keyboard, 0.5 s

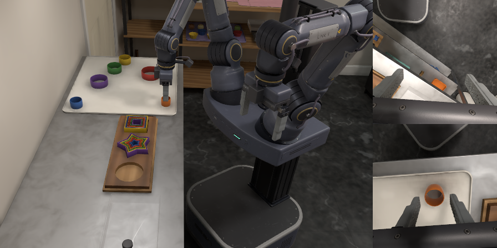R -47 780 1244, 0 100 -1, 2 -1 -100, 52. L 208 541 747, 0 100 0, 54 0 -84, 110. Base. Camera 833, 3 60 80, 100 -4 0

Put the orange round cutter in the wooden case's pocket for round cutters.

R> f19 w1 x21
